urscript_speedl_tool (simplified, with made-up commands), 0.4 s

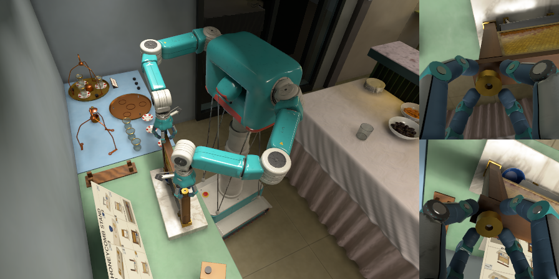R -163 871 862, -1 100 1, -1 1 -100, 34, tips 0 -24 123, 24 0 123, 0 24 123, -24 0 123. L -54 868 575, 0 100 0, -84 0 54, 34, tips 0 24 123, 24 0 123, 0 -24 123, -24 0 123. Base. Camera 1160, 3 71 70, 100 -4 0

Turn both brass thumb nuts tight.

right: speedl(in_tool([-0.001, 0.001, -0.002, -0.01, 0.00, -1.95]), a=5)
right: rq_move(186)
right: set_thumb([0.000, 0.000, 0.000])
right: set_index([0.000, 0.000, 0.000])
right: set_middle([0.000, 0.000, 0.000])
right: set_ring([0.000, 0.000, 0.000])
left: speedl(in_tool([0.000, 0.002, 0.000, 0.00, -0.01, -1.93]), a=5)
left: rq_move(186)
left: set_thumb([0.000, 0.000, 0.000])
left: set_index([0.000, 0.000, 0.000])
left: set_middle([0.000, 0.000, 0.000])
left: set_ring([0.000, 0.000, 0.000])
set_base([0.000, 0.000, 0.000])
